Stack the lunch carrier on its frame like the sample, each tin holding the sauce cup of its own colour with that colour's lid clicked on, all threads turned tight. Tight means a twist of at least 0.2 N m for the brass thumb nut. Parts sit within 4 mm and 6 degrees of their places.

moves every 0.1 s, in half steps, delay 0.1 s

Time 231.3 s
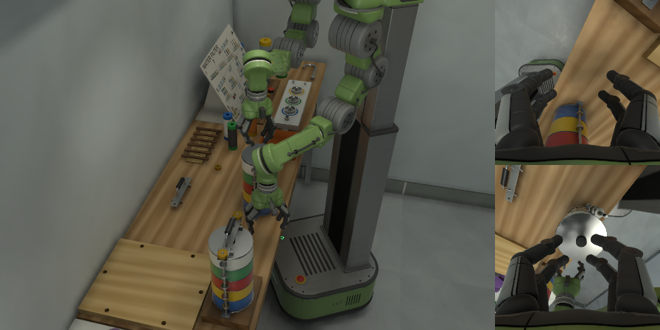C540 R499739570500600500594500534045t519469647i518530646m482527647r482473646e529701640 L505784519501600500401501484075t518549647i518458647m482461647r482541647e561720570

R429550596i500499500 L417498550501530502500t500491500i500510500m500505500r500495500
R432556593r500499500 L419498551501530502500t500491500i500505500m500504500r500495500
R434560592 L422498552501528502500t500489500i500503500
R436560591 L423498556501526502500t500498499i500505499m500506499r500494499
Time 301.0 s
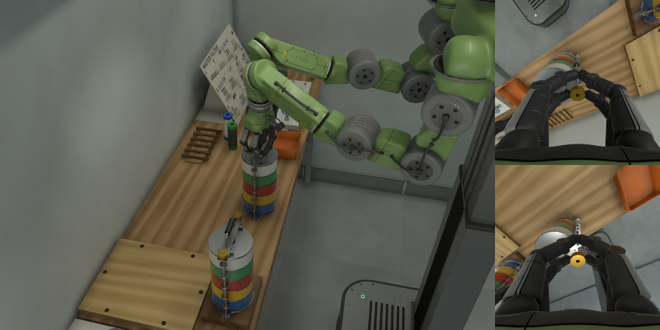C540 R507733583500600500573500568000t519494646i518507646m482519647r482482646e583687582 L504733544500600500427500432000t518507646i518494646m482483646r482519646e568697509

hold
hold
hold
hold
R503498501
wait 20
R501516502 L503514501
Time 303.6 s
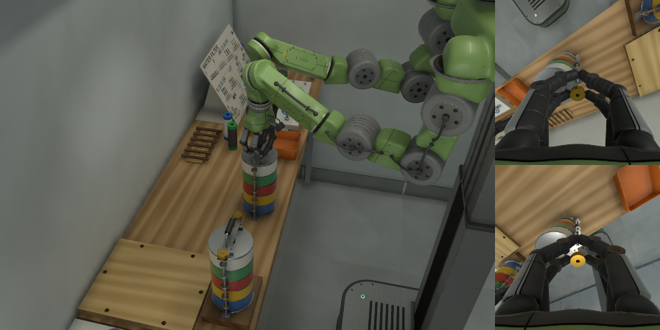C540 R507733583500600500573500568000t519494646i518507646m482519647r482482646e583687582 L504733544500600500427500432000t518507646i518494646m482483646r482519646e568697509

R500532504 L502530504e498514501
R499534503 L502534504e500514500
R501528502e496510502 L503528501e502514499
R502522499i500497498 L502522499e502512499
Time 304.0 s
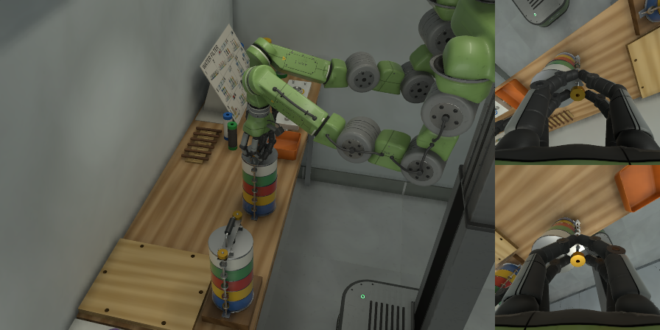C540 R506739584500600500573500568000t519494646i518507646m482519647r482482646e583691582 L504739545500600500427500432000t518507646i518494646m482483646r482519646e569700509

R504516498e498502501 L504516498e500506500
R504516498 L504516498
R504514500i500497499 L502512499
R504510500 L502508499
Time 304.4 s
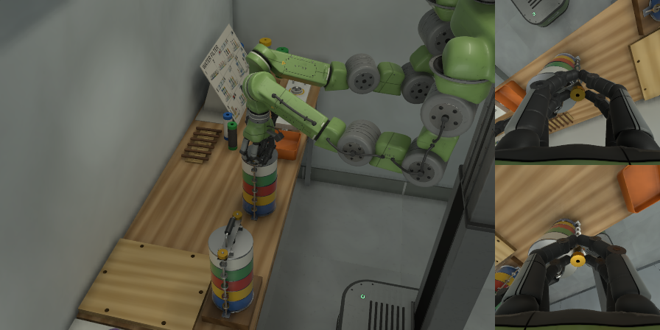C540 R506743584500600500573500568000t519494646i518507646m482519647r482482646e583692582 L504743545500600500427500432000t518507646i518494646m482483646r482519646e569702509

hold
Rr500505499
hold
R502500499
hold
Ri500496499
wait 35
R510500502503544501500 L496500495500542500500
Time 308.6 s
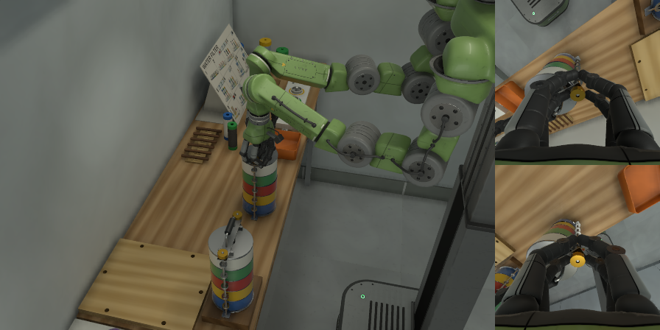C540 R506744584500600499573500568000t519494646i518507646m482518647r482481646e583692582 L504744545500600500427500432000t518507646i518494646m482483646r482519646e569702509

R517500504503588501500 L491500493500586500500
R519500503500602500500 L487498495500602500500r500495499
R517500504500602500500 L486498497500604500500
R518500501500604500500 L485498500501604502500
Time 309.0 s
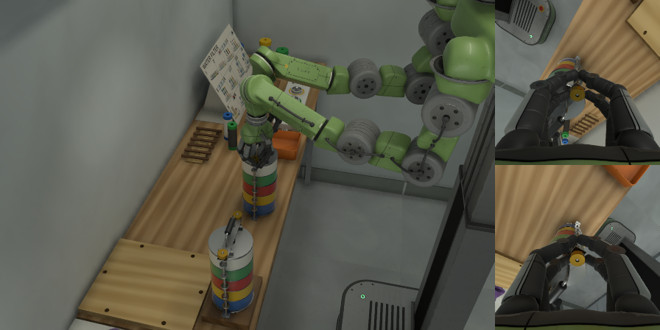C540 R509744585499600500599501514000t519494646i518507646m482518647r482481646e586697583 L501744544501600500401501486000t518507646i518494646m482482646r482519646e567698509

R519500499500604500500 L486500504501602502500
R517500495499604498500 L487500505500604500500
R516500491499604498500 L490498508500604500500
R513500490500604500500 L492498512501602502500
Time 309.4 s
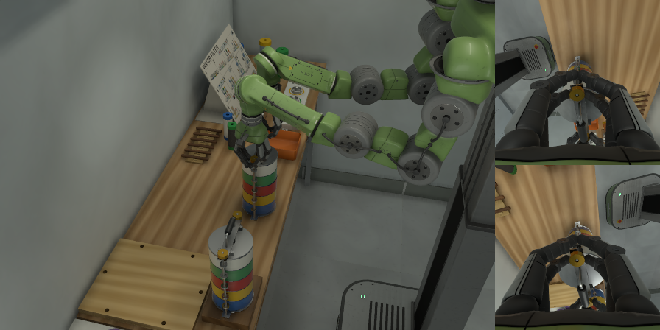C540 R512744584500600500580500440000t519494646i518507646m482518646r482481646e587702582 L498744544501600500420501560000t518507646i518494646m482482646r482518646e565693510

R512498488502596499500 L494498511501596502500
R510498492501560497500e500498496 L499498507501560502500e493496505
hold
R503500501500502500500
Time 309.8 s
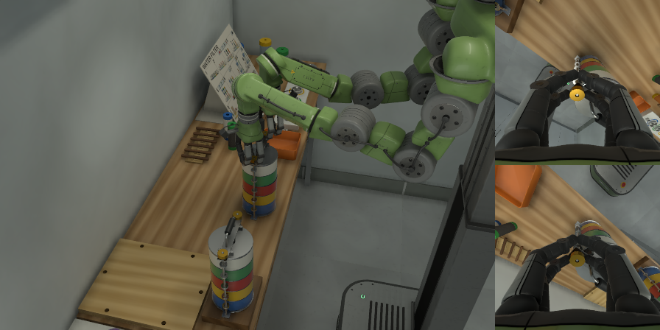C540 R514744582501600501536500407000t519494646i518507646m482518647r482481646e588703581 L496744546501600500463500593000t518507646i518494646m482482646r482518646e564691510

L502500499500500500500
hold
hold
hold
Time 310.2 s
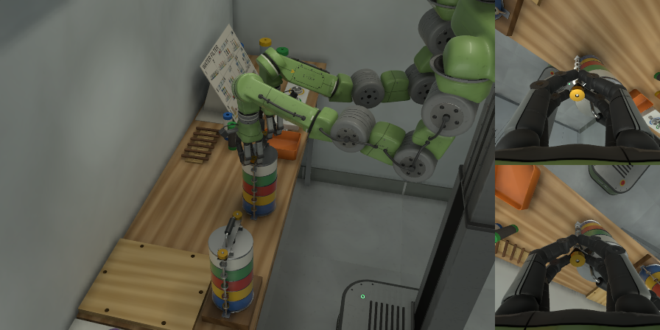C540 R514744582500600501536500407000t519494646i518507646m482518647r482481646e588704581 L496744546501600500463500593000t518507646i518494646m482482646r482518646e564691511

hold
R504498498500502500500t500498500i500501499m500497499r500503499 L503498501500502500500t500501500i500500499m500504499r500497499
Rt500489501i500511501m500501500r500499500 Lt500509501i500491501m500499500r500501500
R503498501500498500500t500482500i500518501m500505500r500495500 L504498498501498502500t500515500i500483500m500495500r500505500
R502492504500474500500t500484500i500517501m500506500r500495500 L505492496501474502500t500514500i500484501m500495500r500505500
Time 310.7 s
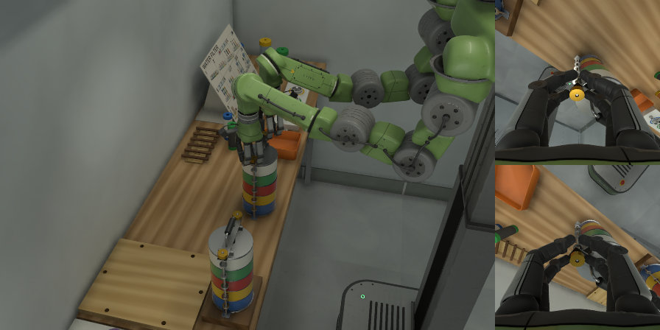C540 R514744582501600501536500407016t519483647i518516647m482520647r482480646e588704581 L496744546500600500464500593013t518516647i518487646m482480647r482520646e564691510

R499484507500446500500i500510500 L508484492500446500500t500508500m500496500r500504500
R497476508500432500500t500497500m500502500 L509476490500432500500
R496476506500436500500 L509476490498436501500i500498500
R499484503500460500500t500501500 L507486495500460500500
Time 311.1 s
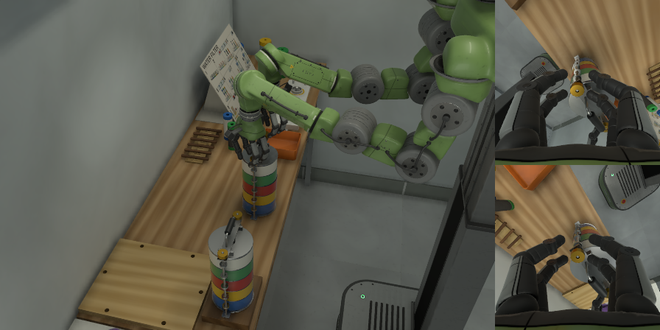C540 R513740584501600501573500431035t519474646i518525647m482524647r482476647e587698582 L497740545500600500427500568031t518524647i518477647m482476647r482524646e565692510

Ri500499500 L504496498
L502498499
Rt500501500
R501498502498494501500t500502500i500497500m500497500r500503500 L504498498499494498500t500497500i500503500m500503500r500498500
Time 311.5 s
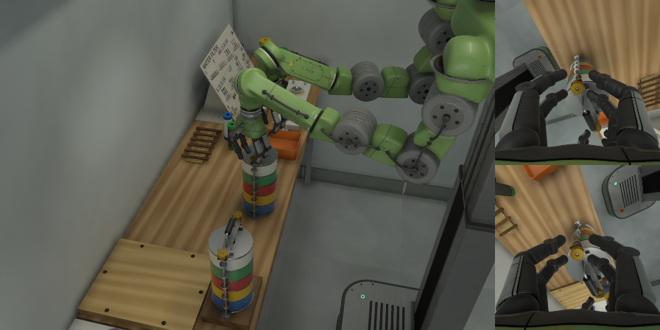C540 R512740584500600501577500436033t519475646i518525647m482524647r482476647e587698582 L497740545500600501423500564032t518524647i518476647m482476647r482524646e565692509

R497498503498464501500t500507500i500491500m500491500r500508500 L509500496500464500500t500491500i500509500m500508500r500492500
R494498507500432500500t500511500i500487500m500488500r500512500 L512500493498434501500t500488500i500512500m500512500r500488500
R492498506500418500500t500511500i500494499m500493500r500510500 L515500494500418500500t500497500i500502500m500502500r500497500
R491498504501414502500t500504500i500494499m500494500r500505500 L516500496500414500500t500495498i500508497m500508497r500493497
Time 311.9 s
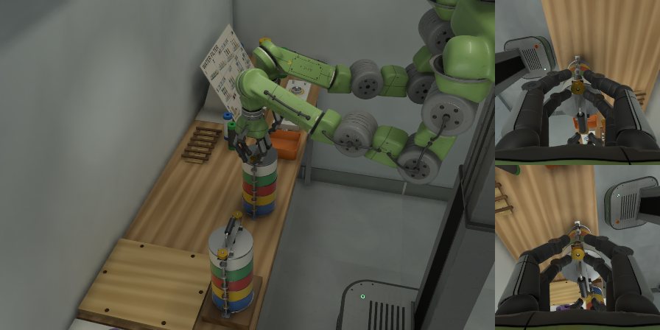C540 R511739585501600500596500473012t519486646i518514647m482514647r482486647e586695583 L499740544500600500404500526013t518514647i518485647m482485647r482515647e566695509

R489500500501414502500m500498499r500502499 L516500498500414500500t500497500i500503500m500503500r500498500
R488498498500414500500t500503499i500491498m500492498r500506498 L516498502500416500500t500498500i500502500m500502500r500498500
R490498496500414500500t500502500i500499500m500499500r500501500 L514498503500416500500t500496498i500507498m500507498r500493498
R491500495498414501500t500503499i500497499m500496499r500503499e493492499 L513500505499414498500t500499500i500501500m500501500r500500501e502506504
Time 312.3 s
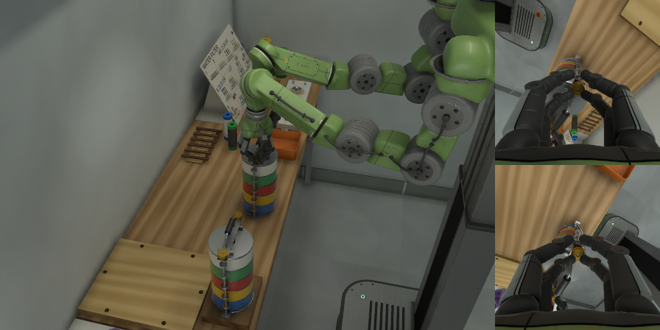C540 R508739585500600500593500537004t519489646i518509645m482509646r482490646e584691583 L502740544500600500407500463006t518511646i518489646m482489646r482512645e568700509

R492508492498414501500t500506498i500492497m500491497r500509497e491488499 L514506507501414497500t500499500i500502500m500501500r500499500e503500503
R495514493500428500500t500500501i500502501m500502501r500499501e492498497 L512514508500428500500t500496499i500506498m500506498r500495498e504508500
R504520498501498502500 L504522498500498500500t500501501i500498501m500499501r500500501
R513528505500572500500 L494526492500572500500t500499500i500502500m500502500r500497500
